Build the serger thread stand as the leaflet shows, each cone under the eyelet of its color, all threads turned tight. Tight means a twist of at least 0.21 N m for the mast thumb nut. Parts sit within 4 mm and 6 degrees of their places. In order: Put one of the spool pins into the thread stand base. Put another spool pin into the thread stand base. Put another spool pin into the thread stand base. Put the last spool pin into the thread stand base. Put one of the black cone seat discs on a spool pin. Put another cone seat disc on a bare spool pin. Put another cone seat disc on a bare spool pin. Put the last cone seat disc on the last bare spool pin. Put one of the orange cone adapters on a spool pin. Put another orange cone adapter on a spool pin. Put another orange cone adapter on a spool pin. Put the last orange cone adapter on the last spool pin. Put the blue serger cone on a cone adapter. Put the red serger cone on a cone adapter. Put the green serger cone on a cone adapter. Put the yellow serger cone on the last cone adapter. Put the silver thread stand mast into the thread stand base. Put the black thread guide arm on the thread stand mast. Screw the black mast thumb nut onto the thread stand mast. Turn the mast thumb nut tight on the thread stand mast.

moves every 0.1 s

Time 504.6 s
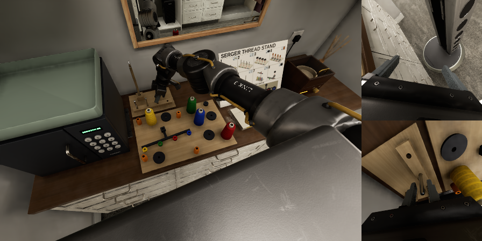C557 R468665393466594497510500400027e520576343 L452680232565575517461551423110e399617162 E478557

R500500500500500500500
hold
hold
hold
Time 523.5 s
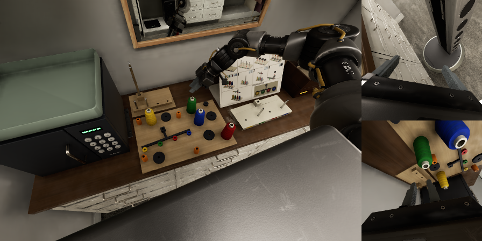C557 R516639387443582502496500400027e601560348 L451681232564575517461551423110e399617162 E478557

R444502501500503494500e448499520
R444502501500503494500
R444504501500503494500
R444505501500503493500
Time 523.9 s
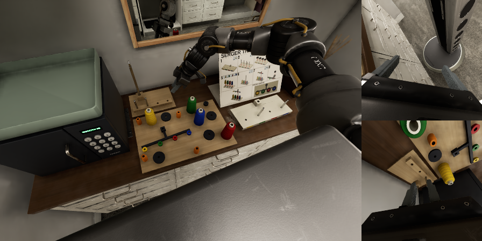C557 R493639388450587504492500400027e579560355 L451680232564575517461551423110e399617162 E478557

R444507501500503493500
R444509501499503493500
R447512501499503494500
R454513500500503495500
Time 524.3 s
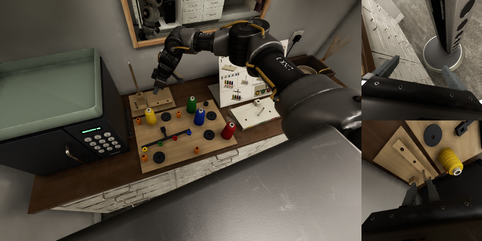C557 R471643388459591505488499401027e551561356 L452680232564575517461551423110e399617162 E478557

R464512500500503495500
R481508500
R494503500
hold
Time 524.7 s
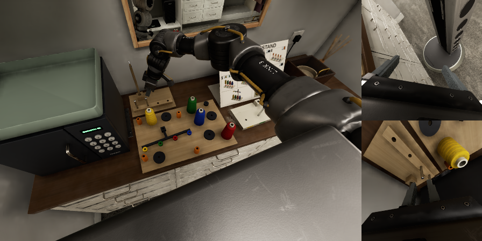C557 R461646388463593505485500401027e537563353 L452680232565575517461551423110e399617162 E478557

hold
hold
R490507501500500499500
R481514501500501498500
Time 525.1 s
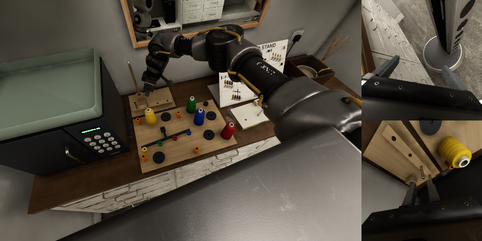C557 R460647389463593506485500401027e534563352 L451680232564575517461551423110e399617162 E478557

R480524500500501497500
R487529501500501497500
R494531500
R499526501
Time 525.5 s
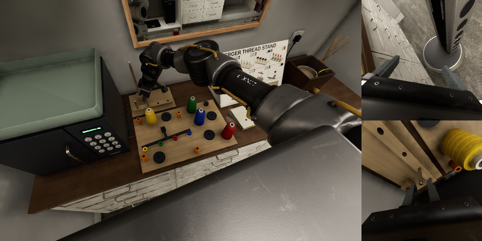C557 R454660389466594505484500401027e520570345 L452680232565575517461551423110e399617162 E478557

R502521501
R501515500
R500508500
hold
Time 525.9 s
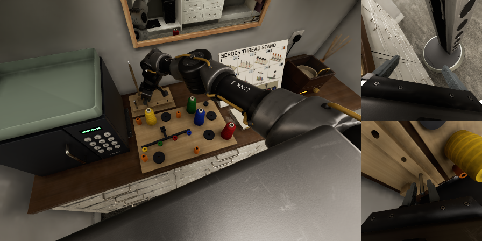C557 R454665389466594506484500401027e516575342 L452680232564575517461551423110e399617162 E478557

hold
R500500500500501500473
hold
R500500500500500500500
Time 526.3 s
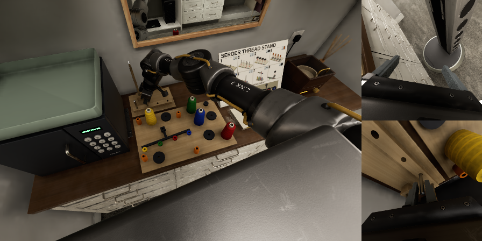C557 R454665389466594506483500401011e516575342 L451680232564575517461551423110e399617162 E478557

hold
hold
hold
hold
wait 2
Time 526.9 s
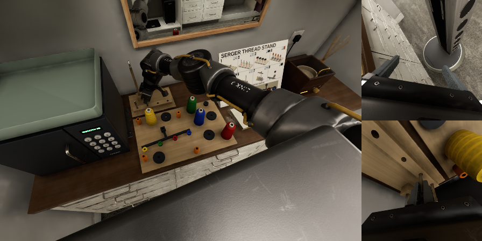C557 R454665389466594506484500401009e516575342 L452680232565575517461551423110e399617162 E478557

R500489500
R501478500
R508468502500499500500e527473519
R517465503500498500500
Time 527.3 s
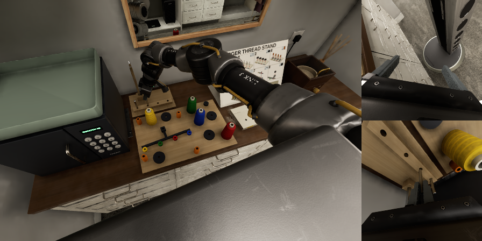C557 R456656389467594506484501401009e522569346 L452680232565574517461551423110e399617162 E478557

R531464505499497500500
R542466506499496500500
R549471507499495500500
R551476507500495500500
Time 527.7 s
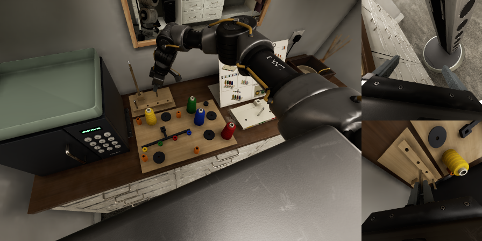C557 R470644391466594504489501401009e542559355 L452680232565575517461551423110e399617162 E478557

R553480507500495500500
R554481506500495500500
R555485505499495500500
R555487505499495500500e547487498
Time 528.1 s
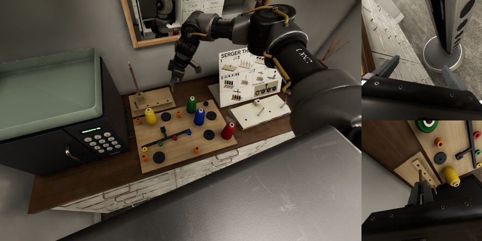C557 R494636394466594502497501400009e563554357 L452680232565575517461551423110e399617162 E478557

R556490504499496500500e546487498
R555491503500496500500
R556493502500495500500
R557494501500495500500
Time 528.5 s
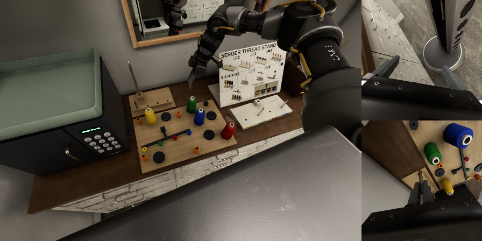C557 R517632396466594500503501400009e582549355 L452680232565575517461551423110e399617162 E478557

R556497500499495500500
R557498500499495500500
R556500499500495500500
R556502497500496499500e534494487
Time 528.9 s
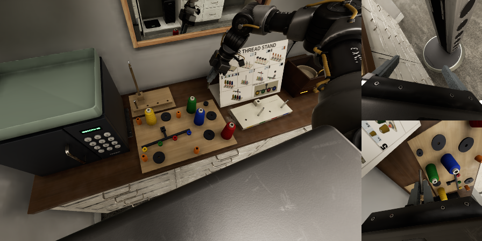C557 R538632395465594497509500400009e598548350 L451680232565575517461551423110e399617162 E478557

R556504496500496499500
R556505495500495500500
R556507495500495500500
R556509494500495500500
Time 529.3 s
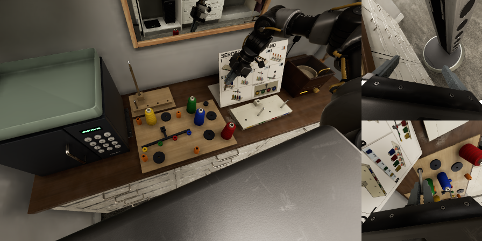C557 R563634393466594495517500401009e610547344 L451680232565575517461551423110e399617162 E478557

R556511493500496500500
R555513491500496500500
R554514490500496499500
R553515489500495499500
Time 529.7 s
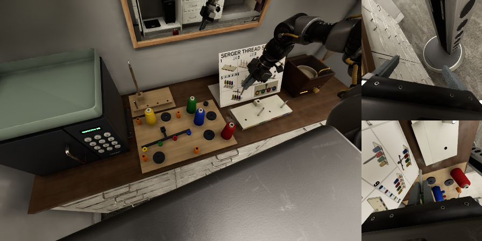C557 R586640390467594493523500403009e619549338 L451680232564575517461551423110e399617162 E478557

R553516489500495499500
R553518488500496500500e510504491
R552519488500496500500e507508493
R551519487500496500500e505513496
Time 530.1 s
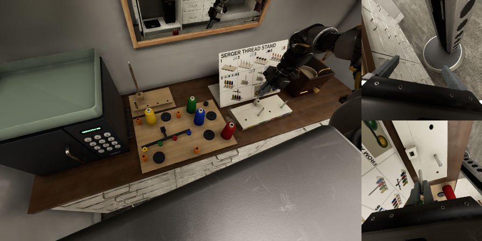C557 R607647385467594490529500404009e623552335 L451680232564575517461551423110e399617162 E478557

R551521486500496499500
R549521486500496499500
R542520487500496500500
R532516490500497500500
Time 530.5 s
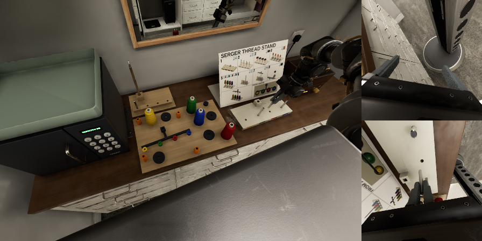C557 R626656379467594488534500406009e622559335 L451680232564575517461551423110e399617162 E478557

R518509494
R506503498
hold
hold
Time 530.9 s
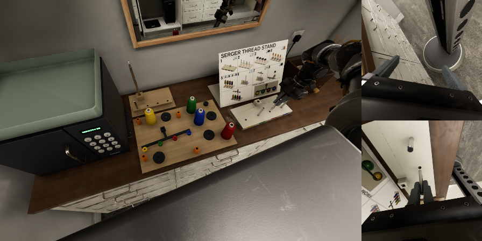C557 R629657378468594488535500406009e622561335 L451680232564575517461551423110e399617162 E478557

hold
R500506500
R500513500
R500515500
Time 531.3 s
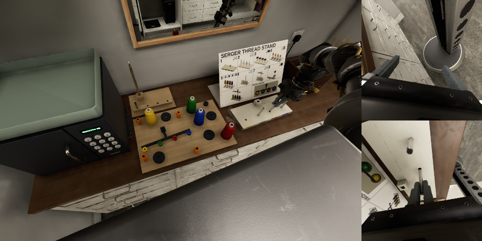C557 R629661378468594488535500406009e621563336 L451680232564575517461551423110e399617162 E478557

R500512500
R500511500
R500511500501500500500
R500508499
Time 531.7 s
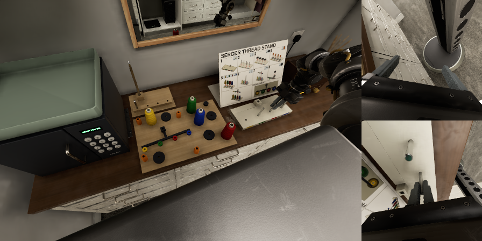C557 R629665378468594488535500406009e619567336 L451680232564575517461551423110e399617162 E478557

hold
hold
R500501500500500500511
hold
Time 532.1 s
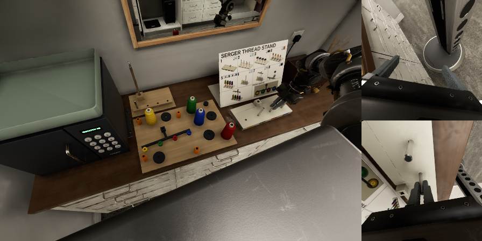C557 R629665378468594489535501406010e619568336 L452680232565575517461551423110e399617162 E478557

hold
hold
hold
hold
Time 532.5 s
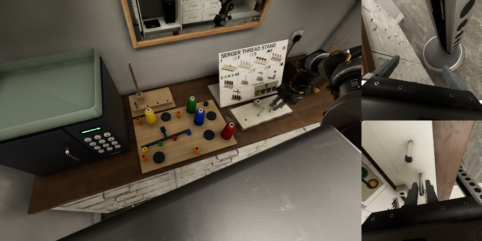C557 R629666378468594489535501406020e619568336 L451680232564575517461551423110e399617162 E478557

hold
hold
R500486500
R499472501
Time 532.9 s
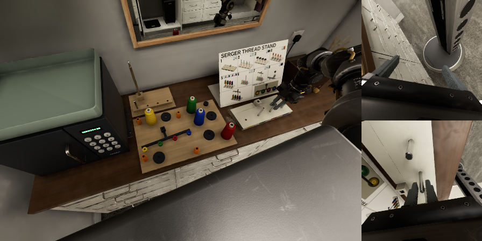C557 R629662378468594489535501406020e620566335 L451680232564575517461551423110e399617162 E478557

R493462504
R484462507499501501500
R469469512499503501500
R456477515499504501507
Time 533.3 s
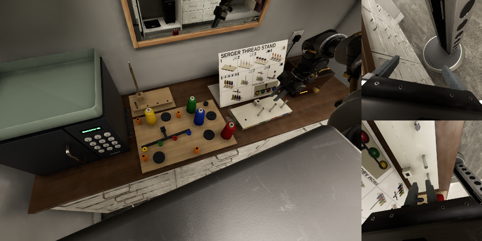C557 R623650382467594489533501406020e623556335 L451680232564575517461551423110e399617162 E478557

R449484515499503501500
R446487513499503501500
R444490510499504502500
R444492507500504502500
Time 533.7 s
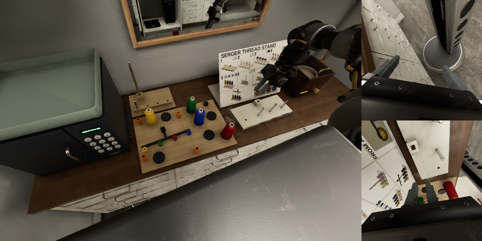C557 R598644387465593490527500404020e622553336 L451680232564575517461551423110e399617162 E478557

R444493505500504502500
R443493504500504502500
R443494503499504502500
R443495501499504502500
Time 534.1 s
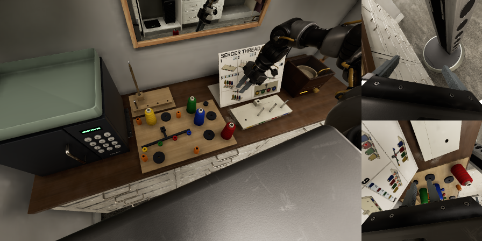C557 R575641389462592491522500402027e619553338 L451680232564575517461551423110e399617162 E478557

R444496500500504501500
R442496499500504502500
R443496498500504502500
R443496498500504502500e479502514
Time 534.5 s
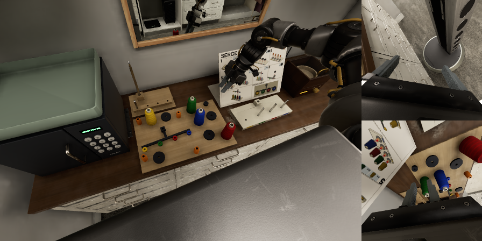C557 R552640388460592494516500401027e612555343 L451680232564575517461551423110e399617162 E478557

R443496498500504502500e477500513
R443497498500505502500
R444498497500505501500
R443498497500504502500
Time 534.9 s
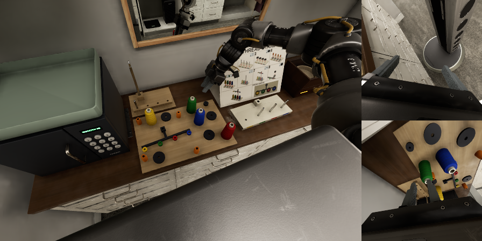C557 R528638387458591496509500400027e602556348 L451680232564575517461551423110e399617162 E478557

R443499497500504502500
R443500498500504502500
R443501498500505501500
R443501498500505502500
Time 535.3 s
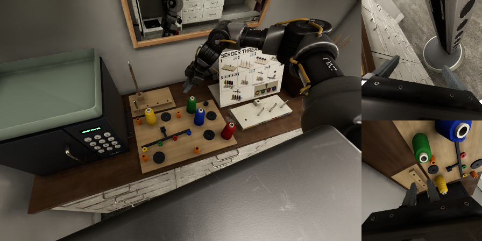C557 R508639387456590498504500400027e587560353 L451680232564575517461551423110e399617162 E478557

R443502498500504502500e457505509
R443502498500504502500e455505507
R443502498500505502500e454505505
R443504498501505502500
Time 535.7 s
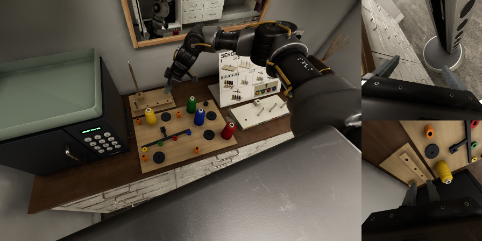C557 R484640386454589501498500400027e568562356 L451680232564575517461551423110e399617162 E478557

R444505498501505501500
R444507498500505501500
R445509498500505502500
R447511498501505502500
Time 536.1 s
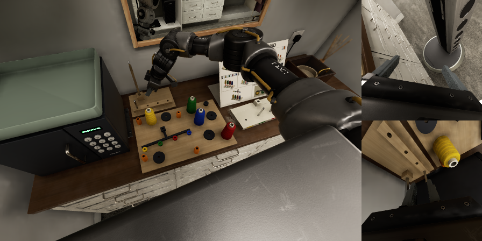C557 R462642385453588504491499400027e548566355 L452680232564575517461551423110e399617162 E478557

R453511498501504502500
R464511499501503501500
R480507500
hold
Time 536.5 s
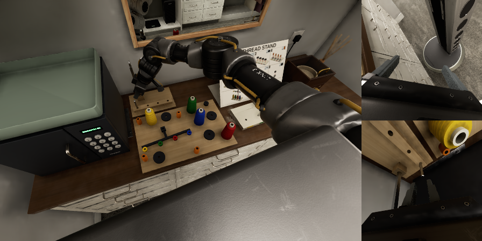C557 R446647384452587507487500401027e532569351 L452680232565575517461551423110e399617162 E478557

R501500501
hold
hold
hold
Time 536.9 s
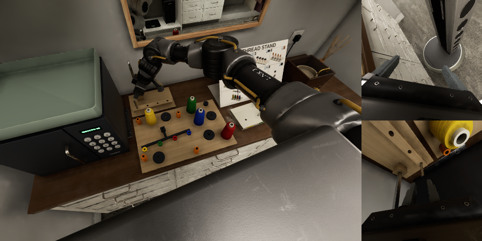C557 R446647384451587507487500401027e531569350 L451680232564575517461551423110e399617162 E478557

R490506500500501500500
R481513499500502501500
R481523498500502501500
R487529499
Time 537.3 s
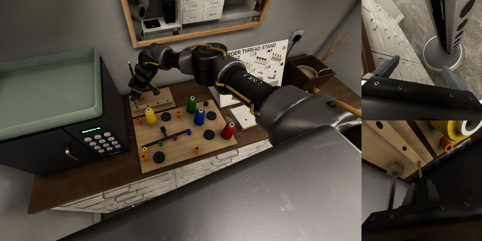C557 R440653384451587508484500401027e525572347 L452680232565575517461551423110e399617162 E478557

R494530500
R498526500
R501520501
R501515500
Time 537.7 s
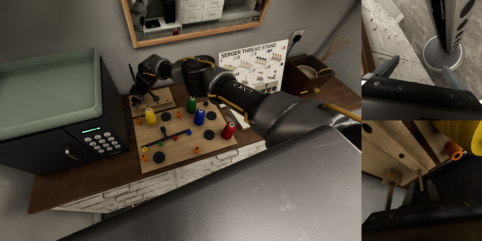C557 R439663384451587508484500401027e518579341 L451680232564575517461551423110e399617162 E478557

R500508500
R500503500
hold
R500500500500501500473
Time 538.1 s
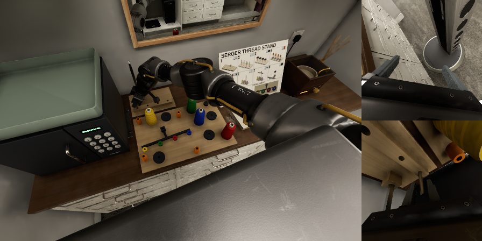C557 R439664384451587508484500401027e517580340 L452680232565575517461551423110e399617162 E478557

hold
hold
hold
hold
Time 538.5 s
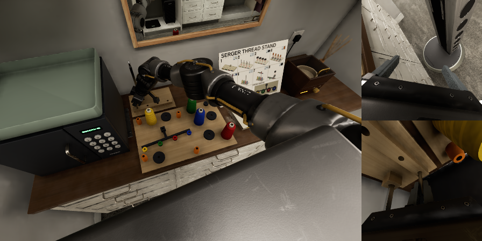C557 R439665384451587508483500401009e517580340 L452680232565575517461551423110e399617162 E478557

hold
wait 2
R500489500
R502477500500499500500
R509467499500498500500e527478521
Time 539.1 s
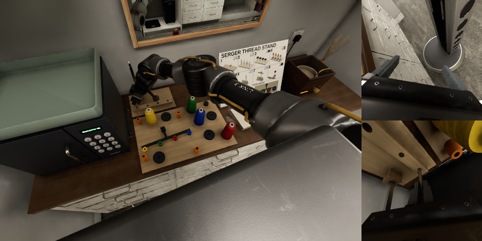C557 R439660384451587508484500401009e520578343 L452680232565575517461551423110e399617162 E478557

R517464496500496500500
R531465493500494500500
R542468492499492500500
R549471492499490500500
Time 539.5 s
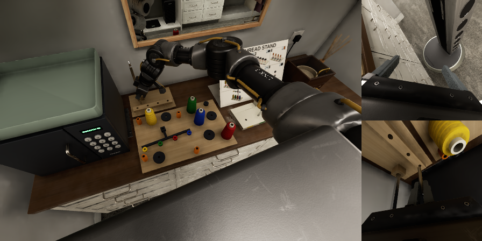C557 R450646382451587506491501400009e538569352 L452680232565574517461551423110e399617162 E478557

R552474491499490500500
R553478490499490500500e557484509
R554481490499489500500e555484505
R554483491499489500500e552484502
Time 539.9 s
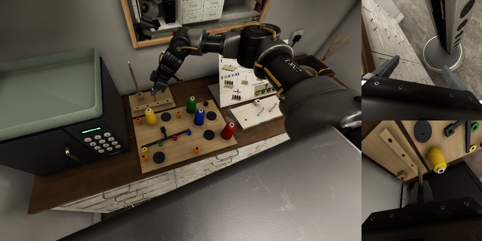C557 R471637379450587498505501400009e561563356 L452680232565575517461551423110e399617162 E478557

R555485492499490500500
R556486493499490500500
R557487493500489500500
R557488493500489500500
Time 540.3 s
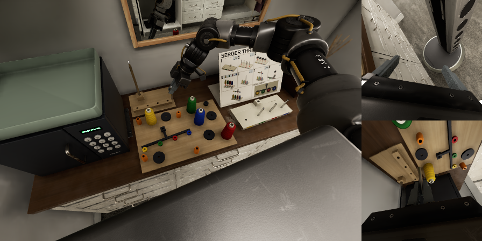C557 R493631375451586491519501402009e582558355 L451680232565575517461551423110e399617162 E478557

R557490494499489499500
R557494494499489499500
R557498495499488500500e536489487
R558503495500488500500
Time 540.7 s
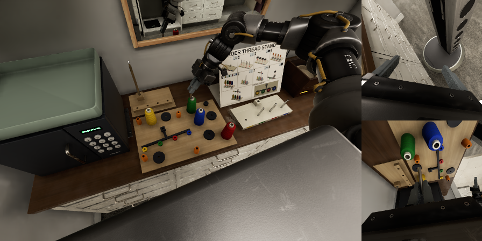C557 R517628373453587483534500406009e599554350 L451680232565575517461551423110e399617162 E478557

R558507494500489500500
R557511493500489500500
R556513493499489499500
R554516493499489499500
